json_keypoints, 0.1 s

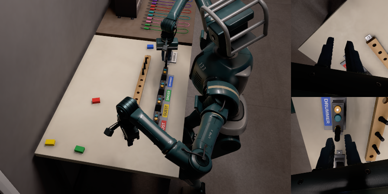R 303 -165 1020, -1 0 -100, 98 22 -1, 20. L 382 410 1055, 1 0 -100, 58 -82 1, 23. Base. Camera 217 989 1995, 11 -65 -75, -98 -18 1
{"right": {"points": [303.8, -164.6, 1140.3, 282.9, -169.3, 1020.5, 322.2, -160.6, 1020.1]}, "left": {"points": [380.1, 409.9, 1175.2, 394.1, 392.3, 1055.4, 369.5, 427.0, 1055.0]}, "base": [0.0, 0.0, 0.000]}

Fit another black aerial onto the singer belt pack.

{"right": {"points": [319.9, -175.5, 1157.3, 299.2, -188.5, 1037.5, 338.5, -164.0, 1037.0]}, "left": {"points": [380.2, 409.7, 1175.2, 394.2, 392.1, 1055.4, 369.6, 426.8, 1055.0]}}
